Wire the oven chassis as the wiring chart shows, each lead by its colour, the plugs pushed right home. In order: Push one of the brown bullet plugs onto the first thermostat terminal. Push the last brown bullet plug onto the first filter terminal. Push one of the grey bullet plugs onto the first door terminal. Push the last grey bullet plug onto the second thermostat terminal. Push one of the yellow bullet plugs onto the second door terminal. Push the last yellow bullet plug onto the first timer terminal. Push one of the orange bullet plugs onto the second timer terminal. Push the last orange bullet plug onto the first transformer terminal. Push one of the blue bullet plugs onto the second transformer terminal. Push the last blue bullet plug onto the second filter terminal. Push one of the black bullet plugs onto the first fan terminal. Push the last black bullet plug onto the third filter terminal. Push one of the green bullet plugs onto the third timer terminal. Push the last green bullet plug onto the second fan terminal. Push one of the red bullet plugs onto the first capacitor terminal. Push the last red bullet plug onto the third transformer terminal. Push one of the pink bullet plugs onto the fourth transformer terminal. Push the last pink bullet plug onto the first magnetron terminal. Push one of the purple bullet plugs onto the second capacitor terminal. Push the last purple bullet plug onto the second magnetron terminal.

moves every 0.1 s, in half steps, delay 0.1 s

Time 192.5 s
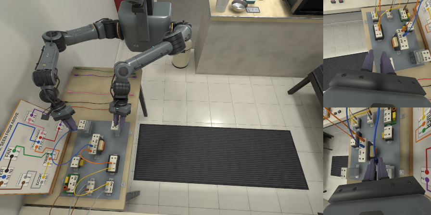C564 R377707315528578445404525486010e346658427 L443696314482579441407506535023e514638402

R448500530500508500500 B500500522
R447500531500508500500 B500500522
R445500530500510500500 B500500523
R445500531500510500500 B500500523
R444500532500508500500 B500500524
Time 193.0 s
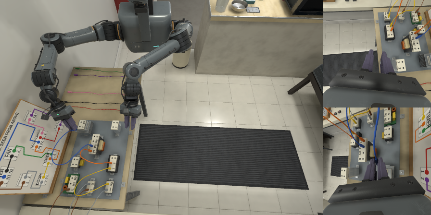C564 R377707315528578444404525486010e343660426 L457696313487579440404506528023e519638405

R444500533500510500500 B500500524
R443500532500510500500 B500500524
R442500531502510500500 B500500524
R442500532502510500500e474504540 B500500524
R443500533500510500500 B500500524
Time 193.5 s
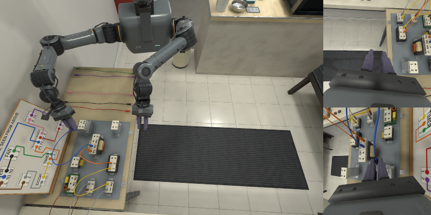C564 R377707314528578445404525486010e341663425 L473696312493579439402506519023e527638410

R445502532500508500500 B500500524
R444502531500508500500 B500500523
R445500530500510500500 B500500523
R447498529500510500500 B500500522
R448500528500508500500 B500500521
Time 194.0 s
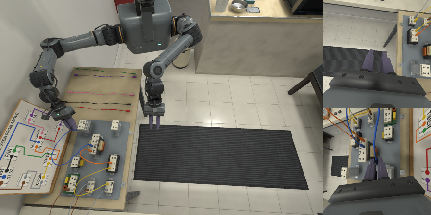C564 R377707314528578445404525486010e339666423 L489696313498579439401506510023e534638415

R450502528500508500500 B500500521
R451500527500508500500 B500500520
R455498525500508500500 B500500519
R457500525500508500500 B500500518
R459500522502506500500 B500500517
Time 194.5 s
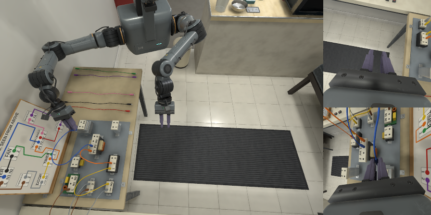C564 R377707314529578444404525486010e339672422 L504696315504579439400506501023e540638421

R463500521502506500500 B500500516
R465500519500506500500 B500500515
R469500517500506500500 B500500514
R471500516500504500500 B500500512
R474500514500504500500 B500500510
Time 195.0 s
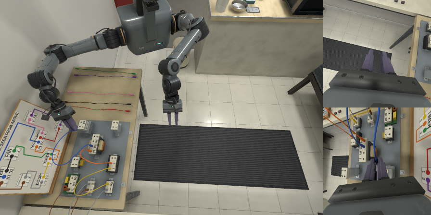C564 R377707314529578445404525485010e340675420 L514696318507579439400506496023e544638425

R478500513500504500500 B500500509
R483500510 B500500508
R485502508500502500500 B500500507
R488500505 B500500505
R493500504500502500500 B500500503
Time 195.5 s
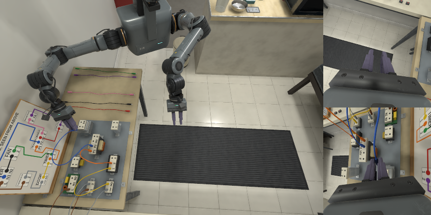C564 R377708314529578445404525485010e340677419 L518696319509579439400506493023e545638427

hold
hold
hold
R503516482498502506500 L500500500502498501500
R505534462497502510500 L500500500503494503500
R506542439492506514500 L501502498503490505500
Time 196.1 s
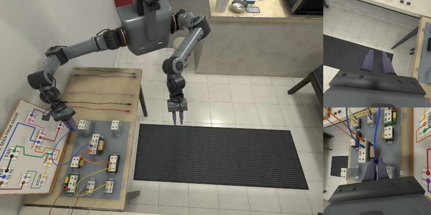C564 R377709313527579444404523486010e341677418 L519696319509579440400505492023e545638427

R501542421484510518500 L502502501503490505500
R495532413478512516500 L501502502505490506500
R489520411474514515500 L500500500504490507500
R486508410473516513500 L498500499502492507500
R485500412472518510500 L500500500502492507500
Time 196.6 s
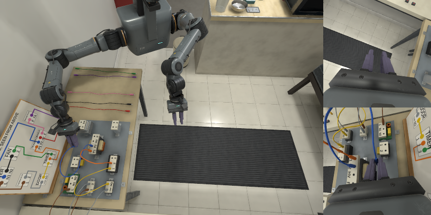C564 R377718292511572432401508493010e346674409 L519697319510582443401500483023e542640426

R485504412470516508500 L499500502503492509500
R484510414471514506500 L498502501503494509500
R489516434478510504500e526500468 L500502500502494507500
R494522458487506502500 L500500500501496504500
R496514480
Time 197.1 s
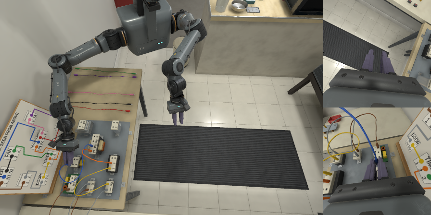C564 R373722268496554416400500505010e354674398 L519697319508584446403493476023e541641425

L499500502499500502500
R500500500
hold
hold
hold
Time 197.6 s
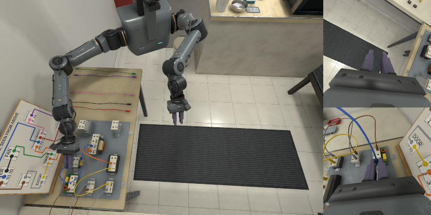C564 R373723267495552415400500506010e355674398 L518697319507584446403492476023e542641426

hold
R498510472
R495522442
R497524432498500501500
R496524436 L501500498
